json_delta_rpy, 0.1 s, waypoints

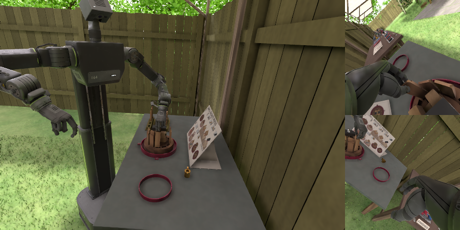R 433 -330 369, 0 1 -100, 76 65 1, 50, tips 13 8 105, 20 70 105, 5 71 105, -8 33 55, -17 32 50. L 379 194 188, -2 -2 -100, -61 79 0, 4, tips 14 -30 105, 21 -47 106, 5 -46 106, -9 -35 50, -18 -34 45. Base. Camera 1120 -489 715, -62 68 -39, 72 69 5

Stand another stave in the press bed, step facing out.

{"right": {"position": {"x": -0.3, "y": 0.5, "z": 0.3}, "rotation": {"roll": -0.1, "pitch": -0.1, "yaw": 0.8}, "grip": 0.63, "thumb": {"thumb_x": -0.1, "thumb_y": 0.3, "thumb_z": 0.0}, "index": {"index_x": 0.0, "index_y": 0.2, "index_z": 0.0}, "middle": {"middle_x": 0.9, "middle_y": 0.3, "middle_z": 0.0}, "ring": {"ring_x": 0.0, "ring_y": 0.0, "ring_z": 0.2}, "little": {"little_x": -0.6, "little_y": 0.0, "little_z": -0.6}}, "left": {"position": {"x": -0.9, "y": 0.4, "z": -6.5}, "rotation": {"roll": 0.2, "pitch": 0.1, "yaw": 0.5}, "grip": 0.00, "thumb": {"thumb_x": 1.2, "thumb_y": -7.9, "thumb_z": -2.4}, "index": {"index_x": -0.8, "index_y": 3.4, "index_z": -1.1}, "middle": {"middle_x": -0.3, "middle_y": 3.6, "middle_z": -1.6}, "ring": {"ring_x": -0.1, "ring_y": 0.7, "ring_z": 0.8}, "little": {"little_x": 0.3, "little_y": 0.0, "little_z": -0.1}}, "base": {"forward": -0.4, "left": -0.1, "turn_left": 0.0}}
